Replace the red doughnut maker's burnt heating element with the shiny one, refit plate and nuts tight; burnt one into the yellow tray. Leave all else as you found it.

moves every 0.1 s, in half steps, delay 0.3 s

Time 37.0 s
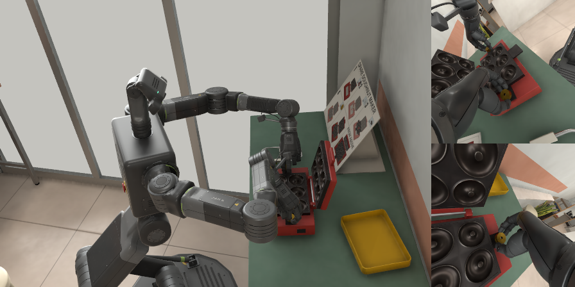C539 R523823541500600501563501422023t515529624i524567625m506567625r490541566l479539559e498762484 L527823605500600500511500599025t515473624i523433625m506433625r490460565l479461559e465780664

R498498500500406500500r500500497l500500498 L498498502500406500500l500500498
R498498500500404500500r500500497l500500498 L498498502500402500500t502486496i499507498m499508497r500500497l500500498
R498498502500406500500e429504423 L498498502500404498500t502484495m499509496l500500498e480486535
R498498502502408500500r500501497l500501498 L498498502500408498500t502483495i499508498m499510497r500499497l500499498
R498498502502406500500 L498498502498408498500m500509497l500499498
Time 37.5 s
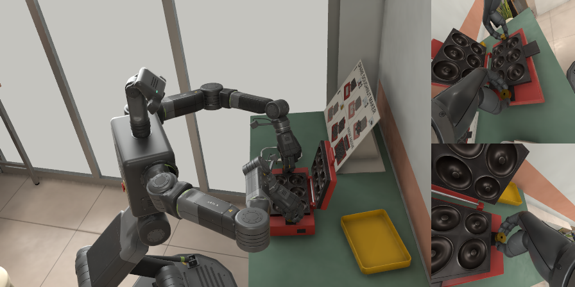C539 R523823541499600500595500468020t516530624i524565625m506565624r490540560l479540554e487762469 L527823605499600501456499590020t515470623i524435625m506434625r490460560l479460555e458779676

R498498502502406500500 L500498502498406500500t502482495i498510498m500510497l500499498
R498498502502408500500r499501499l500501499 L500498502500406500500i498510497r499499499
R498498502502410500500 L500498504500408500500
R498498504502412498500 L500498504500412498500
R498498504500416498500r500501499 L500498504500416498500t501482494r500498499l500499499
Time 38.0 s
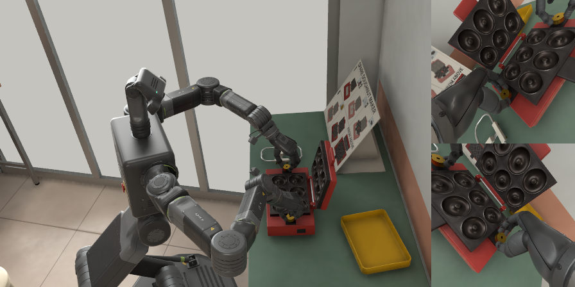C539 R523823540499600499590501544020t515530624i524565625m506565624r490541557l479541552e472764456 L527823604500600500406500534019t515469624i524435625m506435625r490459557l478459552e458777677

R498498504500416498500 L498498504500416500500t501482494i499509497m500508497
R498498504500414500500e525492515 L498498504500414500500t501481493e535500430
R498498504502412500500 L498500504500412500500
R498498504500414500500e541506528 L498500504502416500500e531490423
R496498504500418500500 L498498504500420502500e527472427
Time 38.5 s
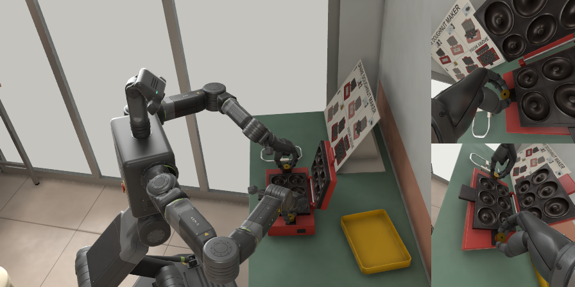C539 R523823540500600499546501589020t515530624i524564625m506565624r490543556l478542551e470765455 L527823604500600500405500470019t516470624i524436625m506436625r490457556l478458551e463778667

R496498504500432500500t501511497i499495499m500496499 L498498504500434502500t500489497i499505499m500505498e521458439
R494496504500458500500t500501500i500499500m500499500 L498498506500460500500t500499500i500501500m500501500
R494496504500494500500t499499500i500501500m500501500 L496496506500496500500t500501500i500499500m500499500e504466496
R494496504498536502500t499499500i500502500m500502500 L496496504500538500500t501500500i500497500m500498500e495466528
R496494502498568500500t499500499i500503500m500503500 L496494502500568502500t500500499i500497500m500497500
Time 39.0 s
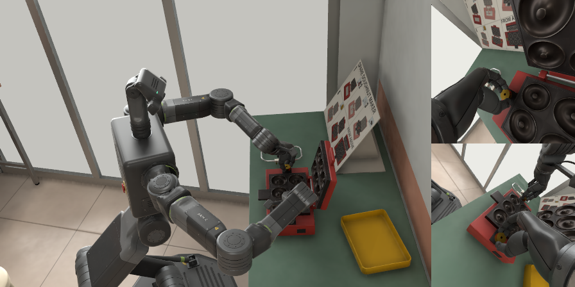C539 R524823540500600500481500598020t516530624i524565625m506564624r490543556l478542551e479765462 L527823604500600500444500417020t516471624i524436625m506436625r490457556l478458550e470774651

R496494500498584500500t500500499i500503500m500504500 L496494502500584502500t499500499i500497500m500496500
R496494500500588500500t501499499 L496496502500590502500t499501499i500497500m500496500
R496496502500588500500 L498496500500592500500i500498500
R498496502500588500500t500499500 L498498498498592500500t500501500m500499500
R498498500500586500500t500499500i500501500r500499502l500499501 L498498498498590500500i500499500m500499500r500501502l500501501
